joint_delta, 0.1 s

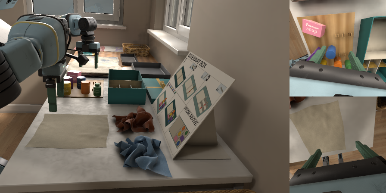R joints 139 43 -82 125 108 -98 84, 402 -158 150, 0 0 -100, 0 -100 0, 110. L joints 152 75 -105 112 100 -97 110, 455 406 120, 1 -1 -100, 96 -29 1, 73. Torso joints 265. Base. Camera 552 -887 444, 15 92 -35, 99 -14 7

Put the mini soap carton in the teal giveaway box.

L507572514537488465437505 B500500500
